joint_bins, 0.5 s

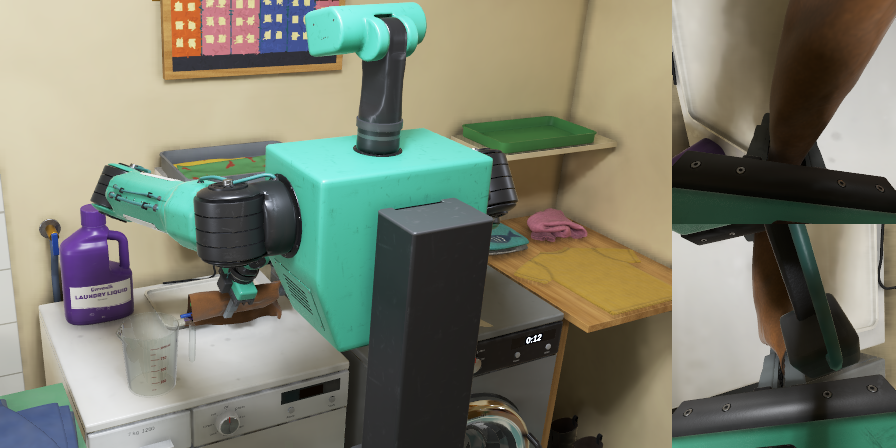R joints 56 38 -83 104 41 -59 -22, 597 -98 86, 41 25 -87, 90 2 43, 4. L joints 81 12 -120 88 52 -66 8, 618 40 54, 42 15 -89, -90 -2 -43, 26. Torso joints 802. Base. Camera -1005 691 991, 80 -47 -38, -49 -87 5

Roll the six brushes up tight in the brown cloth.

128 123 129 113 124 138 122 12 127 123 124 112 125 136 125 56 127 128 128 128
